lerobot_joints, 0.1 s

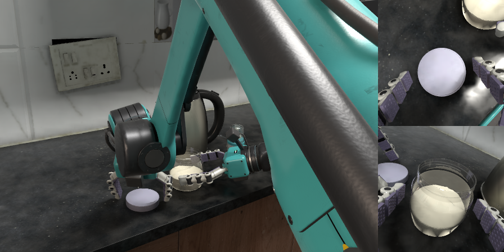R joints 15 72 164 68 59 101, 721 -148 42, 70 64 -32, 68 -74 0, 110. L joints -11 57 148 13 63 153, 698 -9 22, 40 -29 -87, -58 -81 0, 100. Torso joints 236. Camera 68 304 460, 77 -53 -35, -56 -83 4
{"right_j1.pos": 14.6, "right_j2.pos": 72.2, "right_j3.pos": 164.2, "right_j4.pos": 68.4, "right_j5.pos": 58.9, "right_j6.pos": 101.2, "right_grip.pos": 95, "left_j1.pos": -11.4, "left_j2.pos": 57.3, "left_j3.pos": 147.8, "left_j4.pos": 13.2, "left_j5.pos": 62.8, "left_j6.pos": 152.5, "left_grip.pos": 86, "t1.pos": 235.8}

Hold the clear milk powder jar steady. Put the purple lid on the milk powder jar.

{"right_j1.pos": 14.5, "right_j2.pos": 72.8, "right_j3.pos": 164.4, "right_j4.pos": 68.9, "right_j5.pos": 58.7, "right_j6.pos": 101.2, "right_grip.pos": 95, "left_j1.pos": -11.4, "left_j2.pos": 57.6, "left_j3.pos": 147.9, "left_j4.pos": 13.2, "left_j5.pos": 62.9, "left_j6.pos": 152.6, "left_grip.pos": 86, "t1.pos": 235.9}
